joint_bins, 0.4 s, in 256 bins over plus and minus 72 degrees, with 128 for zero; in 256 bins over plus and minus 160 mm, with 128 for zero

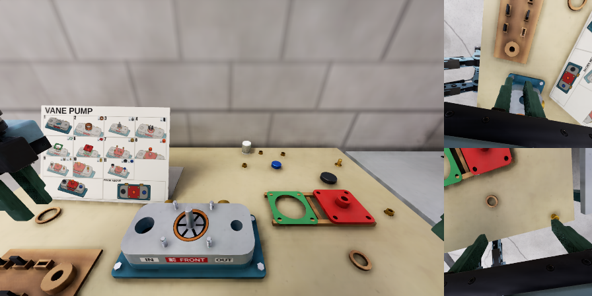R joints 154 79 -89 122 -68 113 -130, 370 -390 184, 0 -1 -100, -5 -100 1, 110. L joints 143 62 -76 119 114 -112 -28, 404 299 204, 0 0 -100, 100 0 0, 20. Torso joints 304. Base. Camera 235 0 409, 86 0 -51, 0 -100 0

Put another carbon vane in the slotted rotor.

128 128 128 128 128 128 128 255 125 149 124 141 123 132 116 46 128 128 128 128
